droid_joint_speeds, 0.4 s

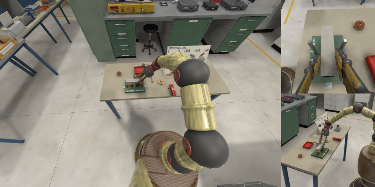R joints -10 11 49 69 -132 -60 -119, 604 279 863, -9 64 -76, 99 17 2, 39. Torso joints 81. Base. Camera 46 200 1557, 51 5 -86, 10 -100 0

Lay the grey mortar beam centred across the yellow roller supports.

[0.00, 0.03, 0.00, -0.01, -0.02, 0.00, 0.02, 0.79, 0.000, 0.000, 0.000, 0.000]
